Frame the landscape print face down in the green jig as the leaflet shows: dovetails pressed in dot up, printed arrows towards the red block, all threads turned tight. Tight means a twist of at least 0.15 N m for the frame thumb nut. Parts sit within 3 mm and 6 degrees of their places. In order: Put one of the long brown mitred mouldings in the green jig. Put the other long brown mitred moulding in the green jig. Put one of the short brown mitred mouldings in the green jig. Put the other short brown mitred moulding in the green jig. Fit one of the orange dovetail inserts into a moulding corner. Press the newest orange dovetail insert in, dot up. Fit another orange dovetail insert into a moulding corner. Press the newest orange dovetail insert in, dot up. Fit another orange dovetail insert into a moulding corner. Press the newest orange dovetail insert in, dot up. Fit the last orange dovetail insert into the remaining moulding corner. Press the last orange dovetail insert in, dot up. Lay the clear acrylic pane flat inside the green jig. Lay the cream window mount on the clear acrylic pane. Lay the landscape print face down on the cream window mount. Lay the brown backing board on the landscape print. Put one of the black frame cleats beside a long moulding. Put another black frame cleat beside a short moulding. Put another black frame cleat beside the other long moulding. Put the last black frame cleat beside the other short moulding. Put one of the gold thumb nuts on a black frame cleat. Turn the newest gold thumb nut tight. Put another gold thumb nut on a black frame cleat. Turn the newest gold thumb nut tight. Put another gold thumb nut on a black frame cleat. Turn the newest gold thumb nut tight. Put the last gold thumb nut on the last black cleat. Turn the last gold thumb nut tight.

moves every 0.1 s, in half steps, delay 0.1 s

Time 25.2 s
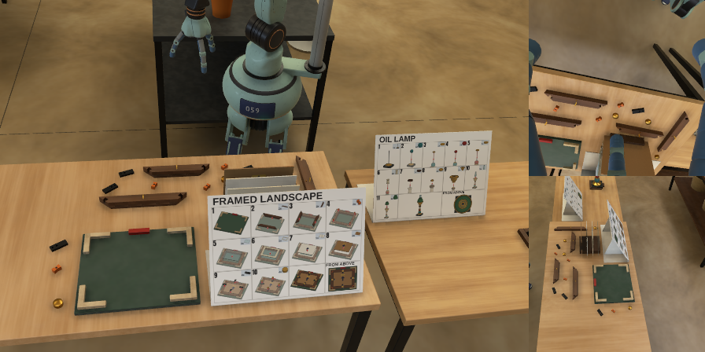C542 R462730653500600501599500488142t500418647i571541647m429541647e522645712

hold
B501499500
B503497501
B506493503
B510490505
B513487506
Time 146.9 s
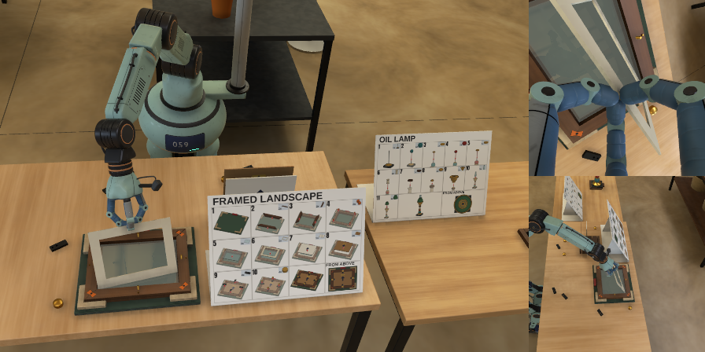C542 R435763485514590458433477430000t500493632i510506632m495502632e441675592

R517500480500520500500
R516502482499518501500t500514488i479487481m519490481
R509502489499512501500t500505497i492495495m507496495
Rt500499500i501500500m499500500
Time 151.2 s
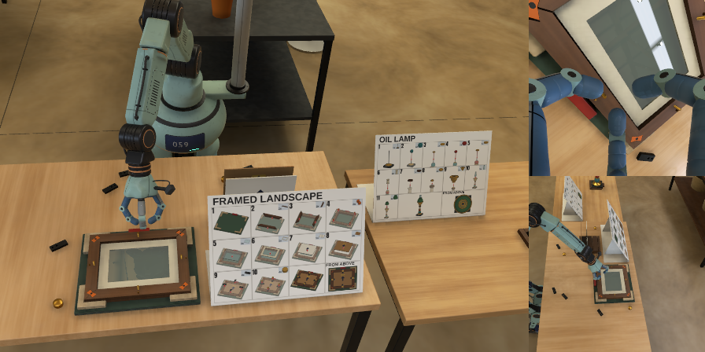C542 R441778504507591459422479441029t500478633i520512633m481511633e446668599

R609448534518502502500t500500499i497499499m503498498
R611448536518502502500t500505498i493496496m508496496
R611450536518502502500t500499501i501500501m499501501
R613454538518502502500t500499502i503501503m496502503
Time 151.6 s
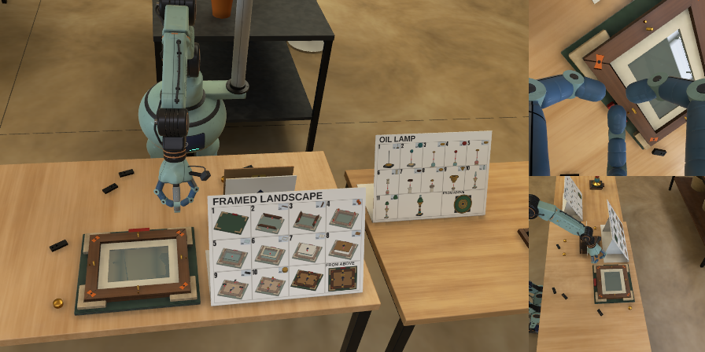C542 R465767512504596471422485439019t500480631i515509630m487508630e456663606

R613456541520500500500
R613460546520500500500
R613468552518500502500m498501501
R611476559517498503500
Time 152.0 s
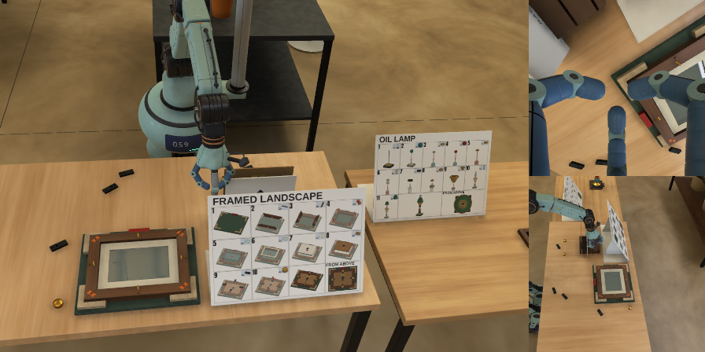C542 R489757521503599484421492439024t500479633i517510633m483510632e464662609

R608482562517498503500
R594490556516498502500
R579496549514498500500
R552508533508498500500
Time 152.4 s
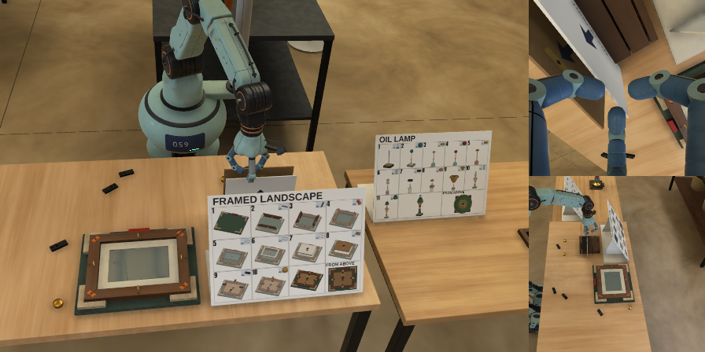C542 R512753534500600496422497437025t500479633i518510633m482510633e473663610

R528518517506498500500
R513514507
hold
hold
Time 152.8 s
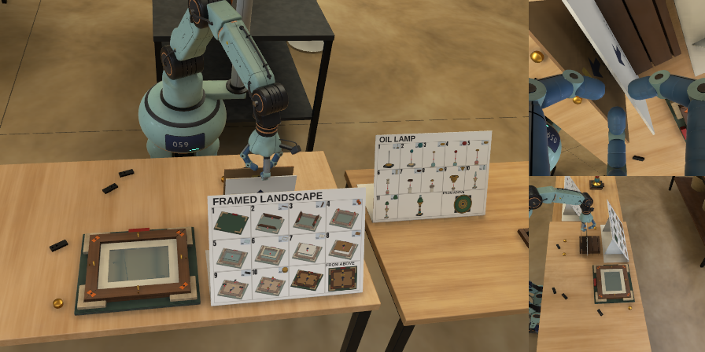C542 R520755539499600500423499436025t500479633i518510633m482510633e476665609

hold
R500516500
R500532500
R500534500
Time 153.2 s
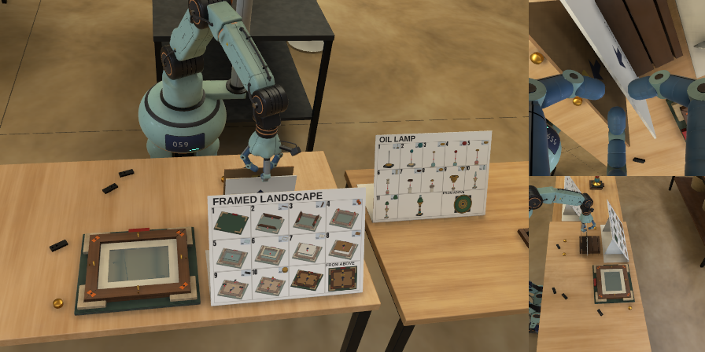C542 R520758540499600500423500436025t500479633i518510633m482510633e476665609

R500526500
R500516500
hold
hold
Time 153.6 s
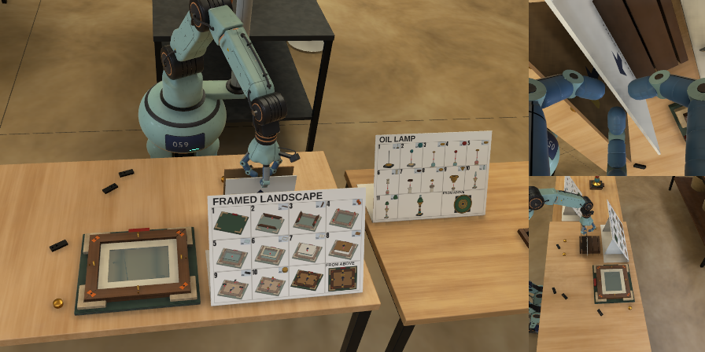C542 R520762540499600500423500436025t500479633i518510633m482510633e477666608

Rt500506500i495498500m504498500
hold
Rt500505500i495497500m504498500
Rt500504500i495497500m504497500
Rt500504500i495497500m504497500
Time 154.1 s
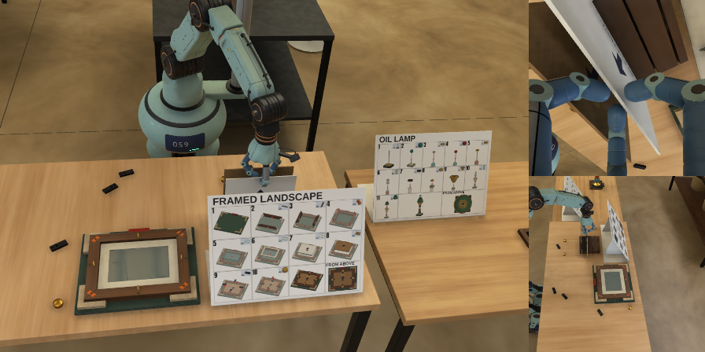C542 R520762540499600500423500436016t500485633i513508633m486508633e477666608

Rt500504500i495497500m504497500
Rt500505500i495497500m505498500
Rt500500499i500500499m505498500
Ri500500499m505498500
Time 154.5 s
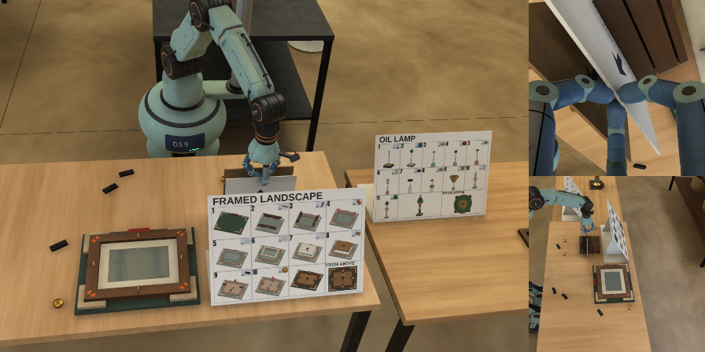C542 R520762540500600500423500436006t500489633i509505634m490505633e477666608

Rm506497499
Rt500508495i488493491m510495491
Rt500516489i479488481m518490481
Rt500520485i473485472m523488472
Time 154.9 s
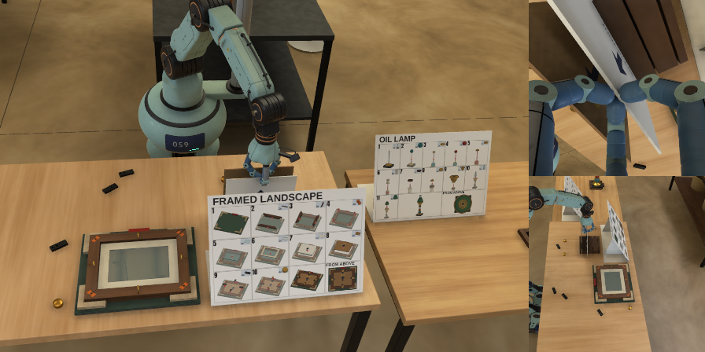C542 R520762539499600500423500436003t500490631i510505633m494502633e477666608

Rm522489475
Rm522489475
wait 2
R500476500
R500454500
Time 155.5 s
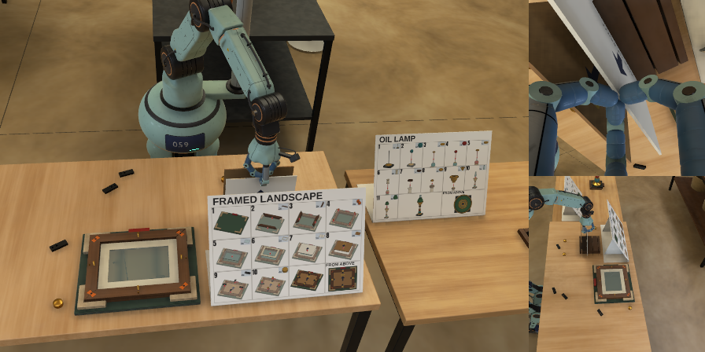C542 R520762539500600500423500436000t500492631i509506633m495502631e477666608

R497442500
R489444494499500499500
R465456478494498497500
R438474463492496497500
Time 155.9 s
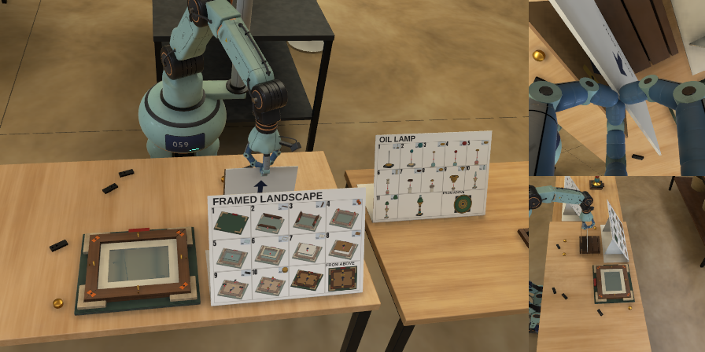C542 R519751539500600500423500436000t500492631i509506633m495502631e475663610

R409488447487494496500
R389498435485492493500
R382500431482490493500
R382502431480490494500
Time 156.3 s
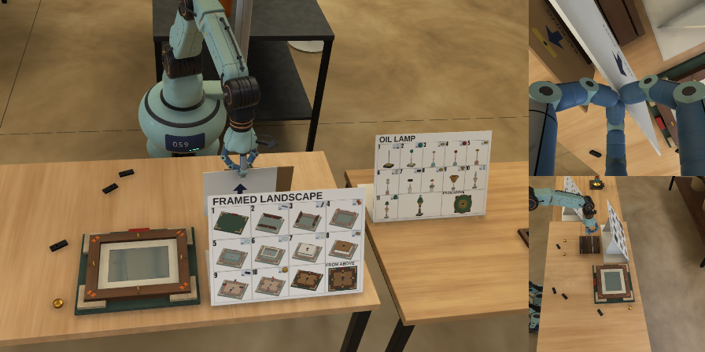C542 R501748528505599491426497433000t500492631i509506633m495502631e467661611

R383504430482492496500
R383504430482492496500
R383504430480492494500
R382506431480492494500
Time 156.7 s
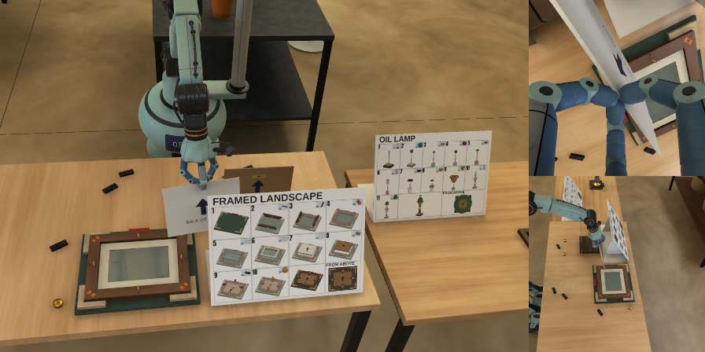C542 R475748512510597478430492429000t500493631i509506633m495502631e457661608

R382508431480490497500
R385512431480490497500
R389522435482492498500
R401530445484492501500
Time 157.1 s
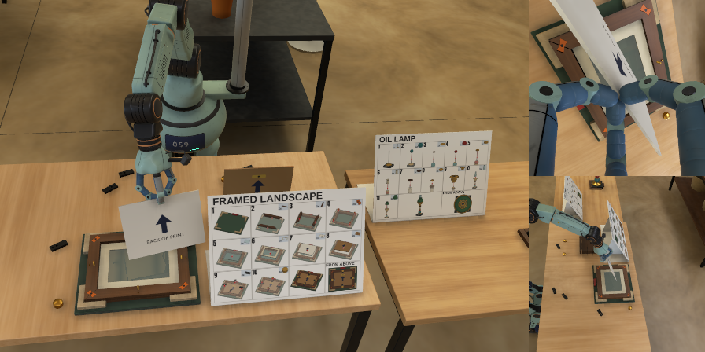C542 R449750497516593466435484425000t500493631i509506633m495502631e447666601

R432536463489492503500
R463534480493496501500
R486522491
hold
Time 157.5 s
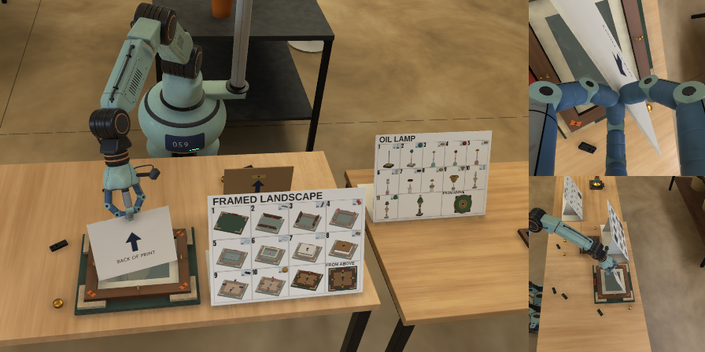C542 R433757488518590460439478424000t500493631i509506633m495502631e440673594

R500500500499500501500
Ri474483472
R501502501
R501514499497500497500
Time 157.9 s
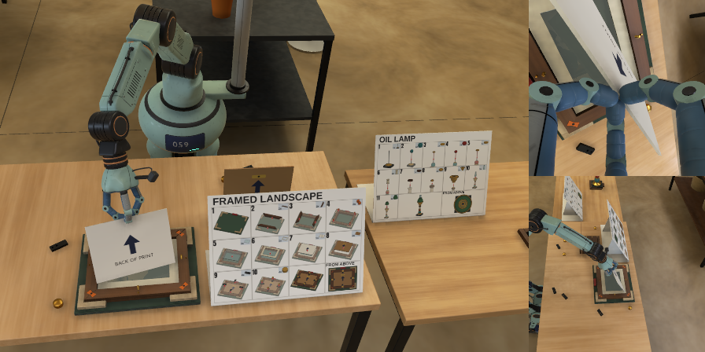C542 R433758487517589459439477424000t500493631i509506633m495502631e440673594

R503524497494502497500
R507520490496510499500
R516508485500518500500
R520502480500522500500
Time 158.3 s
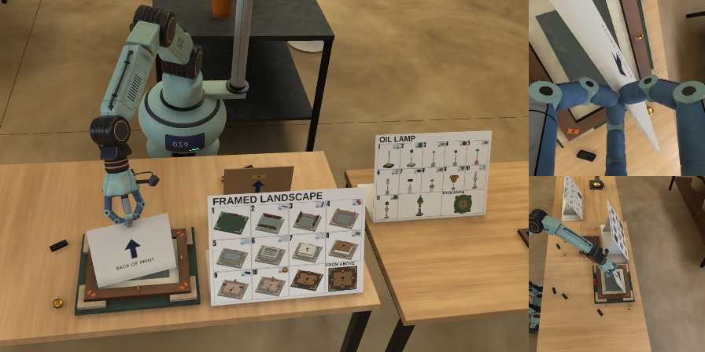C542 R434762486517588456437476427000t500493631i509506633m495502631e440674593

R520500478500522500500
R517500480500520500500
R514500483499518501500t500513489i479486480m518491482
R509502492t500505497i492495495m507496495
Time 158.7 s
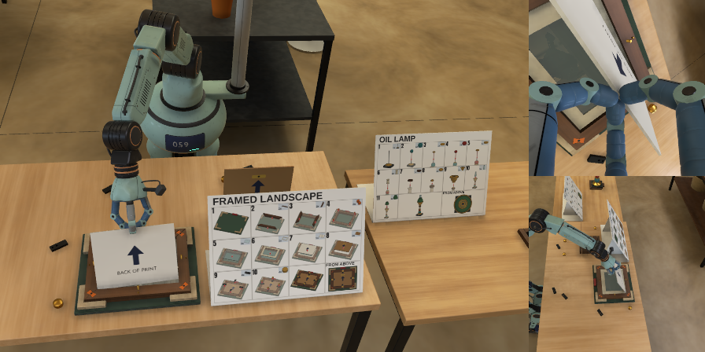C542 R437762482510588454426476437000t500493631i509506633m495502631e443676591

Rt500499500i501500500m499500500
R500500500499502499500t500497500i503502500m497502500
Rt500495500i504503500m496503500
R500500500500500500500t500484501i514508499m485509500
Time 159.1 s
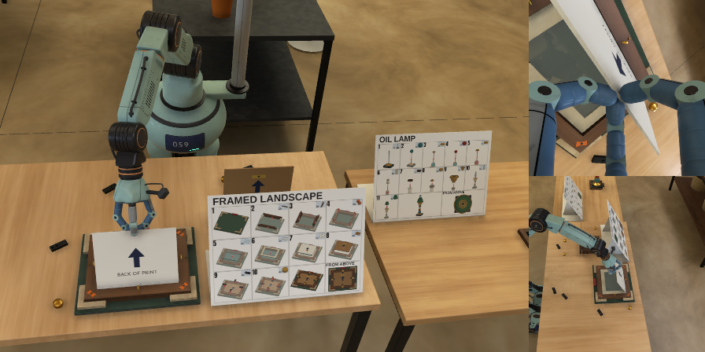C542 R438762481508588453423476441004t500491631i511507633m493502632e444676591

Rt500484502m485510500
Ri509505500m488508501
Ri503501500
hold
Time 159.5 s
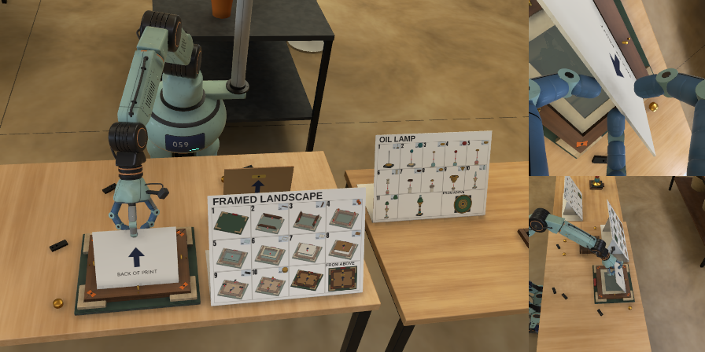C542 R438762481508588453423476441035t500474633i523514633m479511632e444676591

Rm499501500
hold
hold
R499506504
R497516511
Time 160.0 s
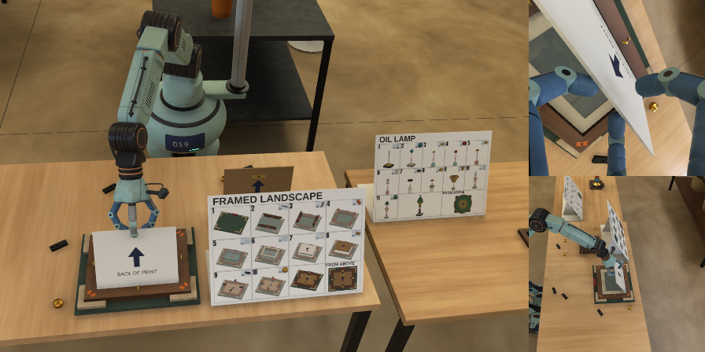C542 R438763481508588453423476441038t500473633i524513633m476513632e444676591

R496524527
R494532542
R491538548
R491544545
